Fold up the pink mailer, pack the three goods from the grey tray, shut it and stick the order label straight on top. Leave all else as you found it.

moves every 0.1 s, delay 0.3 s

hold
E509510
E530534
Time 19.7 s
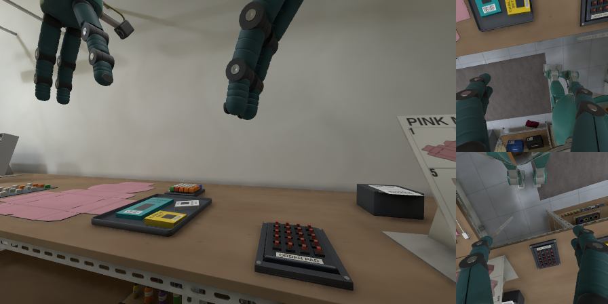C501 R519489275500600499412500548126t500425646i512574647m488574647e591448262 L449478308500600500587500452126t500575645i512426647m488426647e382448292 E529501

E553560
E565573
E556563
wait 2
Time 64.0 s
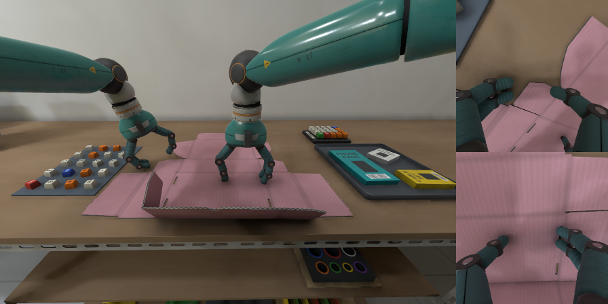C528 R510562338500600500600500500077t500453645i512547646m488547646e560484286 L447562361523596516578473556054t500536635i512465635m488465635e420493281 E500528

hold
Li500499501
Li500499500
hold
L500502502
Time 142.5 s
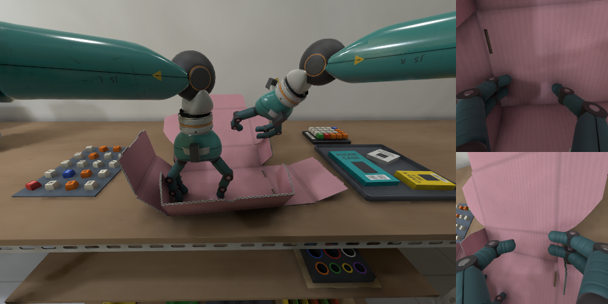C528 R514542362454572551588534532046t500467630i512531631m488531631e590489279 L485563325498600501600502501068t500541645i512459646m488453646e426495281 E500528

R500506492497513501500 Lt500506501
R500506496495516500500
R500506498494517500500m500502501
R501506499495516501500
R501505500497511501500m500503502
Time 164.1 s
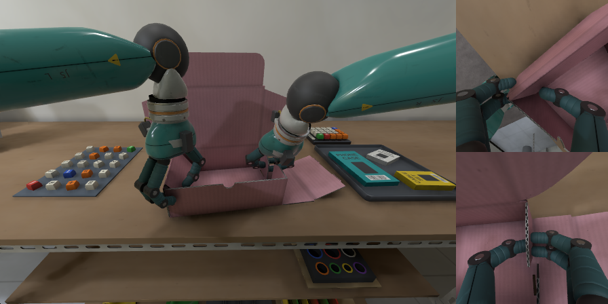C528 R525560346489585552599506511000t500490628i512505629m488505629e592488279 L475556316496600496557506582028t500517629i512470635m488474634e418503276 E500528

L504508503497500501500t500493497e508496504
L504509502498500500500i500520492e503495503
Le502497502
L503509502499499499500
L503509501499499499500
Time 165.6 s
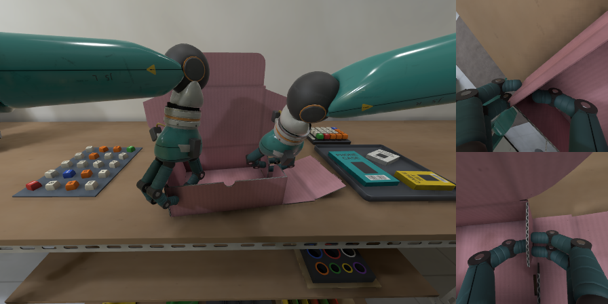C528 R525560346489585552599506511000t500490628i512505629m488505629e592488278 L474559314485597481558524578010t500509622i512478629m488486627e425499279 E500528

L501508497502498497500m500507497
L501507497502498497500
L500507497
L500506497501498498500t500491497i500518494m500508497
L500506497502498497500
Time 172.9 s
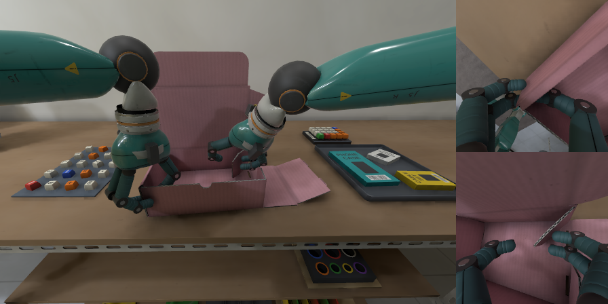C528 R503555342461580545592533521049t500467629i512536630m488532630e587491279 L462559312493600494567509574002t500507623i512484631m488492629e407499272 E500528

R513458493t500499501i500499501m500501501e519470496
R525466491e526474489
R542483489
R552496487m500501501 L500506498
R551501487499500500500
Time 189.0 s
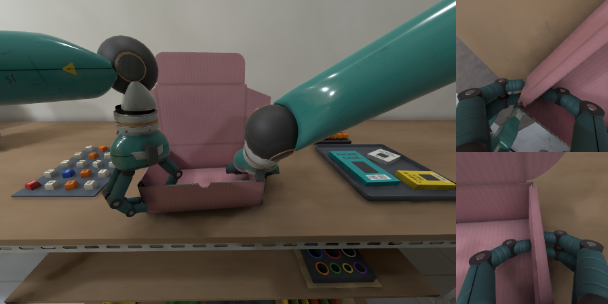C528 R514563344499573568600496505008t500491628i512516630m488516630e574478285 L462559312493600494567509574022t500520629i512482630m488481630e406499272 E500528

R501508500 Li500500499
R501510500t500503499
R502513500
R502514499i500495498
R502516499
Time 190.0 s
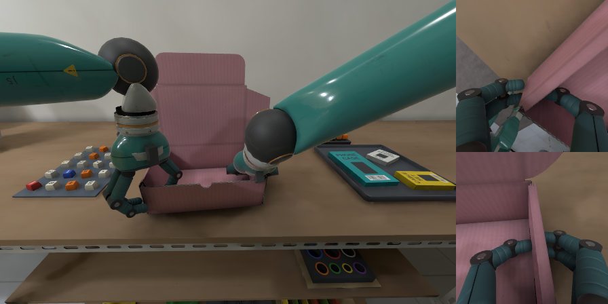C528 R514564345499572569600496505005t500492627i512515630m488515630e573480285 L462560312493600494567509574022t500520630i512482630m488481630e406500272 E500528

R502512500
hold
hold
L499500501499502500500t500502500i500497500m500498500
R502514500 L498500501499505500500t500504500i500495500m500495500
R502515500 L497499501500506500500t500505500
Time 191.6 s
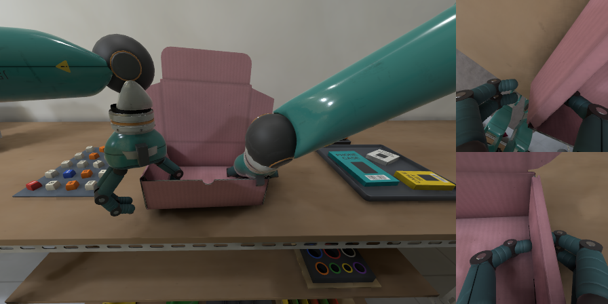C528 R515565345499573569600496506006t500492628i512515630m488515630e573481285 L460559312491599495581510558045t500534630i512472630m488472631e405498272 E500528

L499500509505517503500t500497500
L498500509505517503500t500497500
L498501509506517503500t500496500
L498501512507515503500
L498501514509511502500t500497500
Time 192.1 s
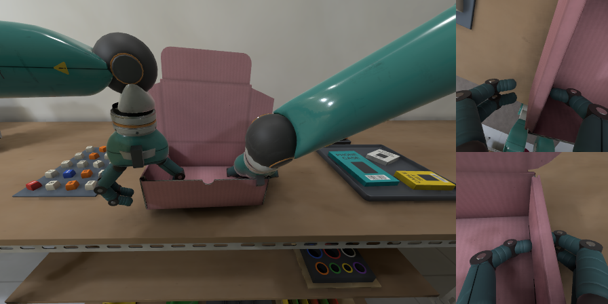C528 R515565345499573569600496506006t500492628i512515630m488515629e573481285 L459558315486599506594511533048t500535630i512470630m488470631e405495273 E500528

L498501517514506501500
L498502520517502500500t500498500
L498503522518501500500
L498502522518500500500t500498500i500504500m500504500
L498502521518500500500t500499500i500505500m500505500
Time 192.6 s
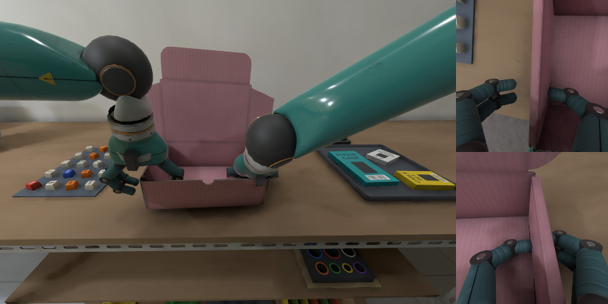C528 R514565345499573569600496506006t500492628i512515630m488515629e573481285 L458558322485595525598513512044t500531630i512470630m488470631e402494272 E500528

L499503519517500500500i500505500m500505500
L499503514512501500500i500505500m500505500
L500502509507502499500i500505500m500505500
R502518499 L500502507506501498500i500505500m500505500
L500503506505501498500t500500499i500505500m500505500
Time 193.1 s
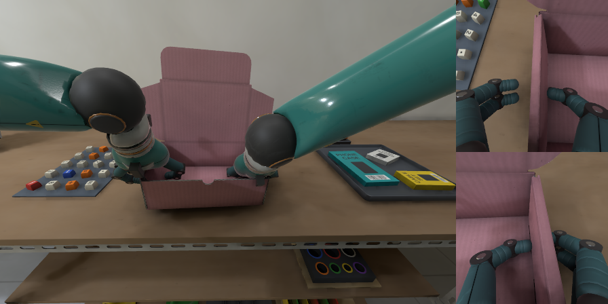C528 R515565345499573569600496506006t500492628i512515630m488515629e573481285 L457559333485582555599509515039t500530630i512474630m488474631e400497270 E500528

L500503506505501499500i500505500m500505500
L501503507505502499500i500505500m500505500
L501503506505502499500i500505500m500505500
L500503506505501499500t500503501i500505500m500505500
L500504505t500503502i500505500m500505500
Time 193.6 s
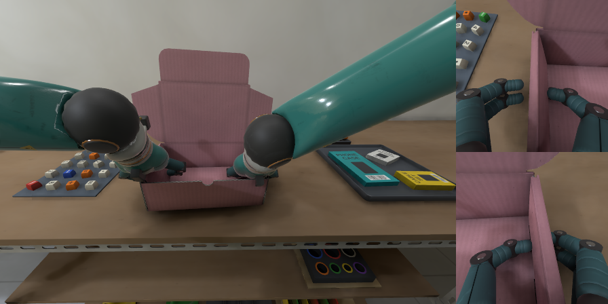C528 R515565345500573569600496505006t500492627i512515630m488515629e573481285 L457559336488575565599505513033t500531630i512481630m488481631e399499268 E500528

L500505504i500505500m500505500
L501505503i500500501m500505500
Lt500496500i500502499m500502499
L501504503t500487496i500508495m500507495
R503518499 Lt500480491i500514491m500513491
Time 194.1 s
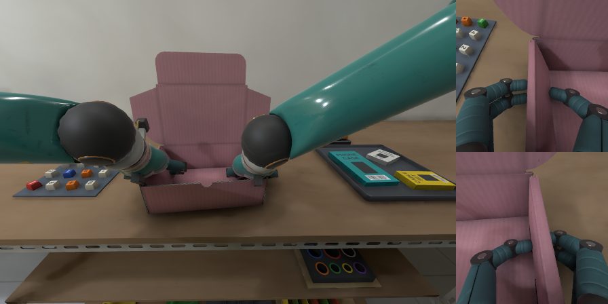C528 R514565345501573569600494504006t500493627i512516630m488516629e572481286 L457560338491571570599502511029t500534631i512488631m488488631e398500267 E500528

L502503502t500481491i500514491m500514491
Lt500484491i500518491m500518491
Lt500490496i500518493m500518493
Lt500490496i500518493m500518493
hold
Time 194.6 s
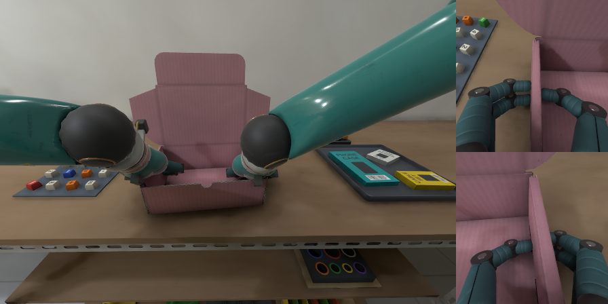C528 R514566345501572569600494504005t500493627i512516630m488516629e572481285 L456560338490571570599503512008t500518626i512493627m488494628e398501267 E500528

Lt500489493i500517490m500517490
Li500516489m500516489
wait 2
L508503501t500491495i500513492m500513492
L506505501t500495497i500510493m500510493
L506508501t500497498i500509494m500509494
R503519499 L506509501t500498499i500508495m500508495
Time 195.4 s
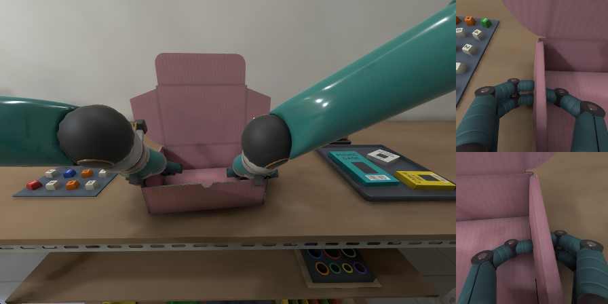C528 R515566345502572569600494504005t500494627i512516630m488516629e572481286 L455560338489571570599503512004t500518628i512497630m488497630e398501266 E500528

L507511501t500499500i500507497m500507497
L507514501t500499501i500506497m500506497
L507516500t500498499i500505498m500505498
L507515500t500498499
L507516500t500499500i500503499m500503499
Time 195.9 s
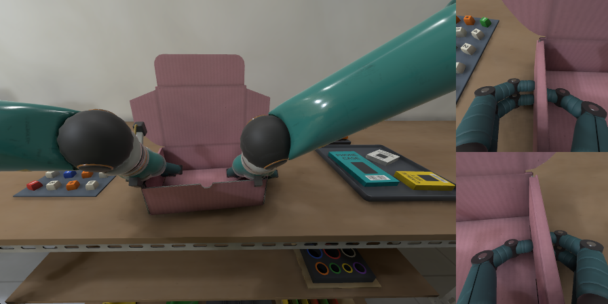C528 R515566345502572569600494504005t500494627i512516630m488516629e572482286 L455561339490570571599503512005t500519627i512497629m488498629e398502266 E500528

Lt500500501i500501500m500501500
L506514501t500502500i500499500m500499500
Lt500503500i500498500m500498500
Lt500504499i500498499m500498499
hold
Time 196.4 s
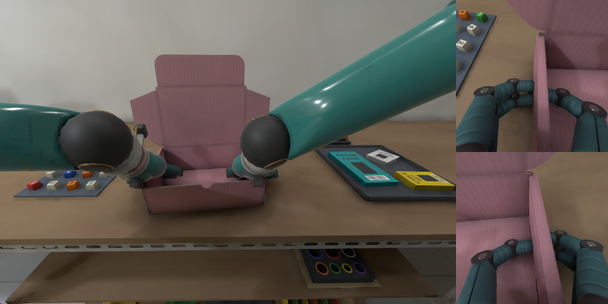C528 R515566345502572569600494504005t500494627i512516630m488516629e572482286 L455563339491572569599501511006t500520628i512496630m488497630e398502266 E500528

Li500499499m500499499
hold
hold
hold
hold
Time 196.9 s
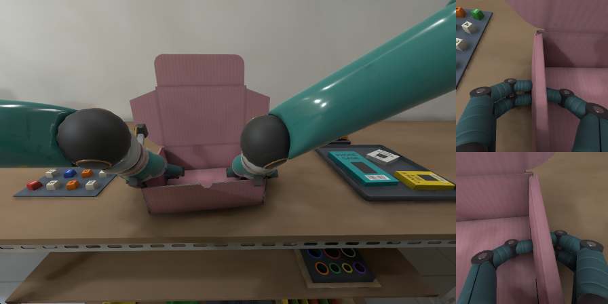C528 R514566345502572569600494504005t500494627i512516630m488516629e572482286 L456563338494573568600500509015t500525627i512493630m488493630e397501266 E500528

Lt500499500
Lm500501499
Li500501499
Li500501500
hold
Li500502500
L503514501t500498500m500501500
L503517501
R503520499 L503518501
L503519501
L503520501i500501499
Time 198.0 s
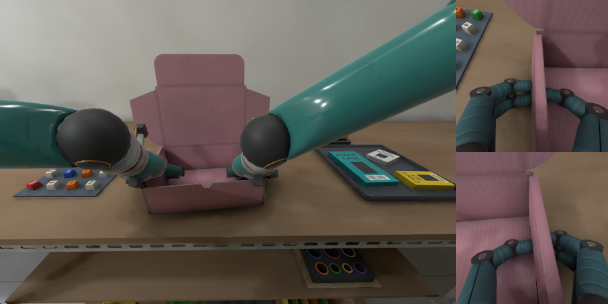C528 R515566345502572569600494504005t500494627i512516630m488516629e572482286 L456563338494573568600500509015t500525628i512493630m488493629e397501266 E500528

L503520501m500501500
hold
L503520502
L503520502
hold
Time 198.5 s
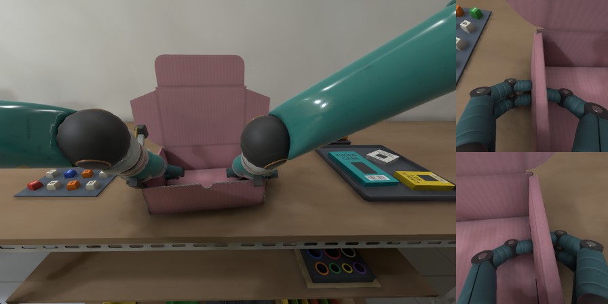C528 R515566345502572569600494504005t500494627i512516630m488516629e572482286 L456563339495574567600499509014t500524628i512493629m488493629e397501266 E500528

hold
L503519502t500500499m500502499
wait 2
L503511502m500501499
L503502502t500500501
L503494503
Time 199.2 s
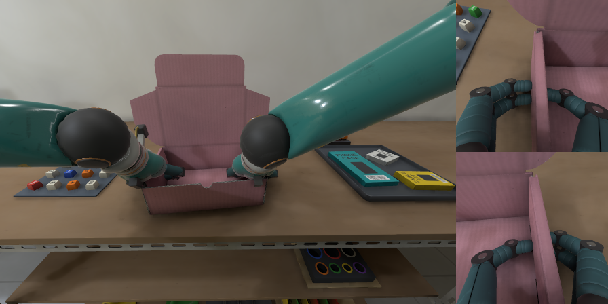C528 R515566345502572569600494504005t500494627i512516630m488516629e572482286 L456563338495574567600499508014t500524627i512493629m488493629e397501266 E500528

L503488503t500491501
R503519499 L503491503t500483496i500507497m500507497
Lt500478490i500512493m500512493
Lt500482489i500514491m500515491
R501520499 Lt500483489i500516491m500517491
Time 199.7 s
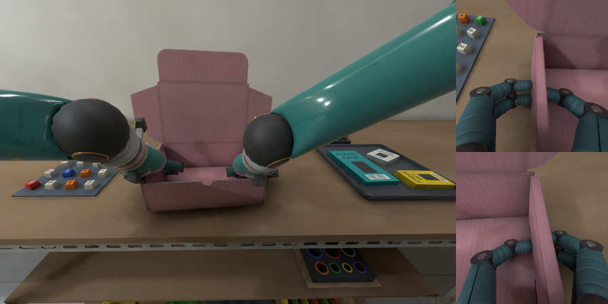C528 R515565345500572569600495505005t500493627i512516630m488515629e573481286 L456559338492572569600501510011t500522629i512493629m488493629e396500266 E500528

R501521499 Lt500483489
L502504502501500500500t500482488m500517490
hold
R501522499
L502504502
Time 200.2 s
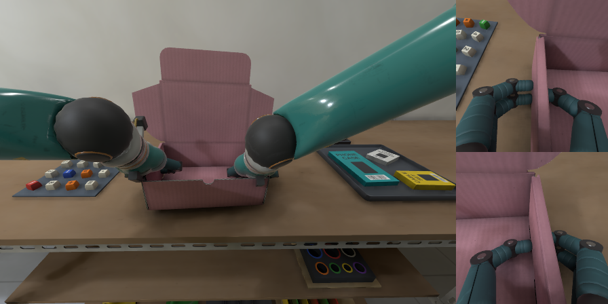C528 R515566345499572569600496505005t500493627i512516630m488515629e573481285 L456559338490571569599503511004t500516629i512495630m488495630e397500267 E500528

hold
Lt500483488i500513491m500514491
L504507502t500486491i500511494m500511494
L506509503t500489493i500508495m500509495
L507510503501500499500t500491494i500507496m500508496
L507511502t500492495m500507497
L506512502501500500500t500493495i500506496m500506497
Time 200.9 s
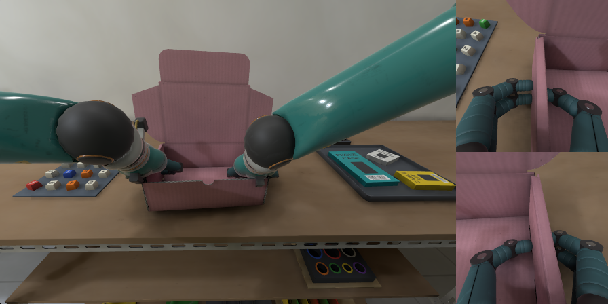C528 R515566345500572569600495505005t500493627i512516630m488515628e573482285 L456560338490571570599503511004t500516629i512495630m488495630e398500267 E500528

L507512503t500493496i500506497
R502521499 L507511503t500494497i500506497
L507514503
L507517503i500505498m500505498
L507518502t500496498i500504498m500504498
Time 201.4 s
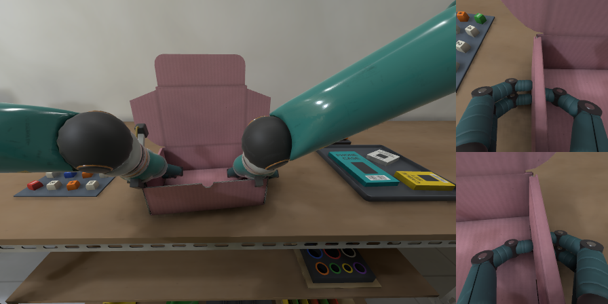C528 R515566345501572569600494504005t500494627i512516630m488516628e572482286 L457562338493571570600501510005t500516629i512494630m488494630e397502266 E500528

Lt500499500i500502500m500502500
Lt500501500i500500501m500499500
Lt500503500i500499500m500499500
R502520499 L506517503t500504500i500497500m500497500
hold
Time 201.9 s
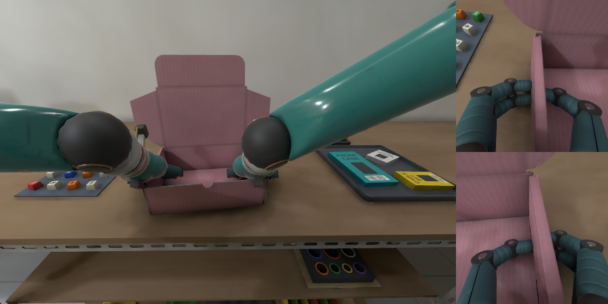C528 R515566346501572569600494504005t500494627i512516630m488516628e572482286 L457563339494572569600500509006t500516628i512493630m488493630e397502266 E500528

R502519499 Lt500502500
Li500499500m500499500
hold
hold
hold
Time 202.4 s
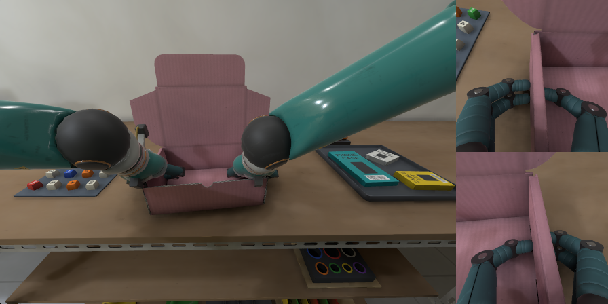C528 R515566346501572569600494504005t500494627i512516630m488516628e572482286 L457563338496573568600498507014t500521629i512490631m488490630e397502266 E500528

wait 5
Lt500499500
R502520499
Lt500498499
hold
hold
L505509503503495505500t500499499
L505501503503494507500
L505493503504494507500
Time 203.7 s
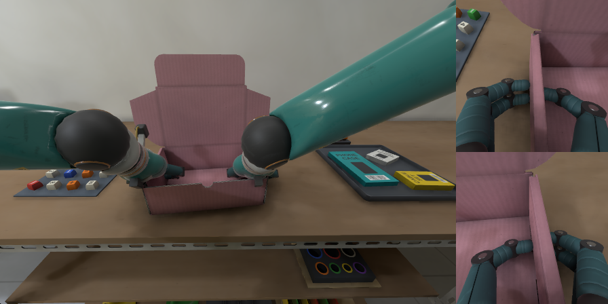C528 R515566346501572569600494504005t500494627i512516630m488516628e572482286 L457563338496573568600499507014t500521629i512489631m488490630e397502266 E500528

L506488504504494506500t500497501i500504500m500504500
L504493503i500501500m500500501
Lt500491498i500506497m500506497
R501520498 Lt500484491i500511492m500512492
Lt500481487i500516489m500516488
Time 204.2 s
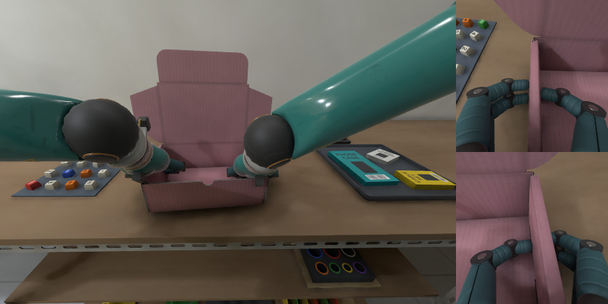C528 R515565345500572569600495505005t500493627i512516630m488515628e573481286 L457558338488571570599504512013t500520629i512489631m488490631e398501267 E500528

R501521498 L504504501t500486490m500514490
L504505501t500484491i500516491m500517490
hold
Li500516490
Lt500484489
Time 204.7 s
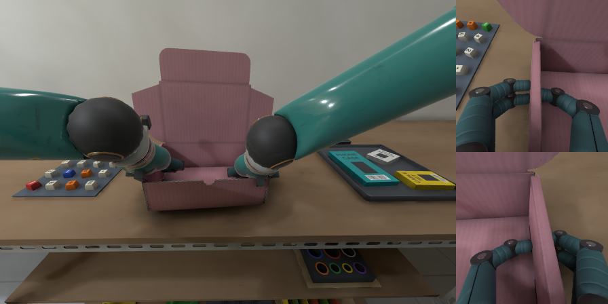C528 R515566345499572569600496505005t500493627i512516630m488515628e574481285 L457558339487570570599505514004t500513627i512492630m488492630e400501268 E500528

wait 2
L504504502500498502500
L504505502500497503500
L504505502500496504500
L504504502500496504500
hold
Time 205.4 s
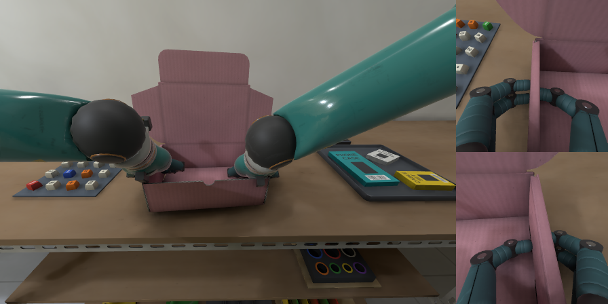C528 R515566345500572569600496505005t500493627i512516630m488515628e574482285 L457559338485570569599506515004t500513628i512492631m488492631e400501268 E500528

Lt500485490i500517489m500517488
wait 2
Lt500488492i500513491m500514490
Lt500491495i500511494m500511493
L503505502t500493497i500509495m500510494
L503507502t500495497i500508495m500509494
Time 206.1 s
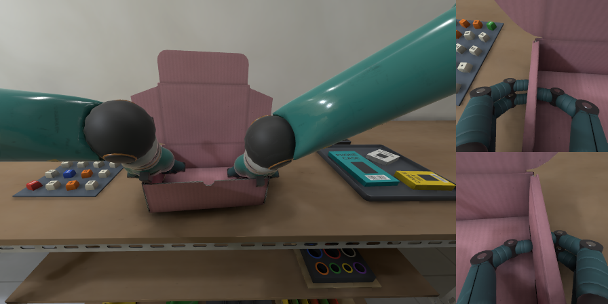C528 R515566345500572569600495505005t500493627i512516630m488515628e573482285 L457559338481570568598509518004t500513628i512492631m488492631e403502269 E500528

L504510502t500496498i500507496m500508495
R501521498 L504511502i500506496m500507495
L504511502t500497499
L504511502
L504514501t500498500m500507496
L504516501t500497499i500506498m500506498
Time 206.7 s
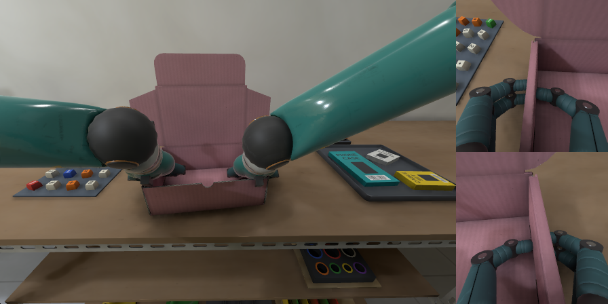C528 R515566345501572569600494504005t500493627i512516630m488516628e572482285 L457561338480570568598510519005t500513628i512491631m488492631e403503269 E500528

L504517501
L504518501i500506498m500506498
L504518501
hold
L503517501
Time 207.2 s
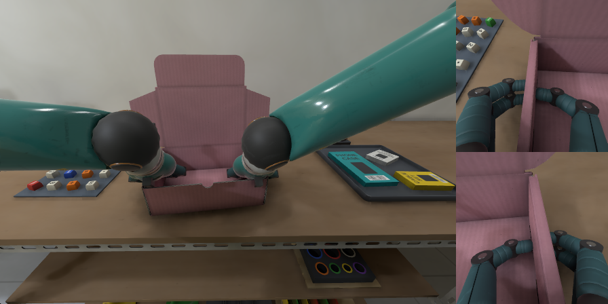C528 R515566346501572569600494504005t500493627i512516630m488516628e572482286 L457562339479570568598510519005t500512628i512490631m488491631e404504270 E500528

R502520498
R502519498
hold
hold
R502510498i500497499m500498500
